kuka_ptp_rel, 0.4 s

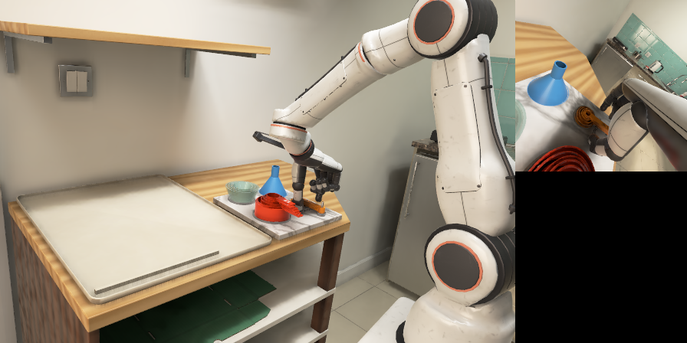R joints 14 14 115 -74 65 95, 529 -282 921, -1 -13 -99, -3 -99 13, 42, tips 22 23 172, 21 112 176, 9 62 105, -14 57 94, -30 56 85. Torso joints 467. Base. Camera -15 648 1328, 60 -75 -30, -76 -64 9

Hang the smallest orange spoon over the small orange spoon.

PTP_REL {A1 -0.41, A2 -4.15, A3 -1.05, A4 1.56, A5 3.95, A6 -6.11}
GRIP(44.5)
SET_thumb({thumb_x 0.0, thumb_y 1.6, thumb_z 2.2})
